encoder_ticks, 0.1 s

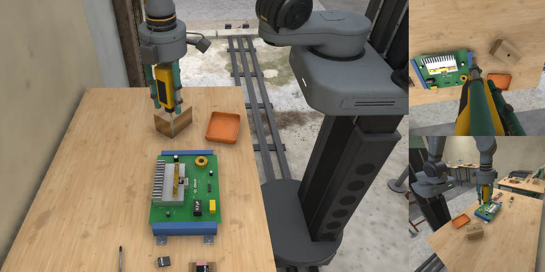R joints -2 -20 19 121 -11 48 -27, 495 124 199, -1 1 -100, 58 -82 -2, 51. Torso joints 810. Base. Camera 418 735 657, -1 -73 -69, -100 2 0
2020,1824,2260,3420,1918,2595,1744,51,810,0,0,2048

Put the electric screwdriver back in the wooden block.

2082,1838,2247,3442,1916,2587,1675,42,810,0,0,2048
